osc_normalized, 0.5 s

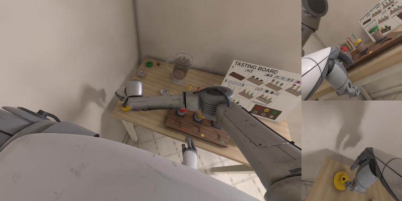R 425 322 73, 0 0 -100, 28 96 0, 22, tips 14 24 134, 16 78 135, 7 47 80, -11 44 71. L 302 -124 22, 56 14 -82, -80 -19 -57, 69, tips 12 -8 134, 26 -93 135, 7 -93 136, -11 -43 71. Base. Head 21 58. Camera 118 25 727, 49 19 -85, 35 -94 0

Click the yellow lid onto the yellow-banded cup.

[0.009, 0.004, -0.245, 0.000, 0.000, 0.000, 0.57, 0.000, 0.000, 0.000, 0.000, 0.000, 0.000, 0.000, 0.000, 0.000, 0.000, 0.000, 0.000, 0.000, 0.000, 0.000, 0.000, 0.000, 0.000, -0.34, 0.000, 0.000, 0.000, 0.000, 0.000, 0.000, 0.000, 0.000, 0.000, 0.000, 0.000, 0.000, 0.000, 0.000, 0.000, 0.000, 0.000]
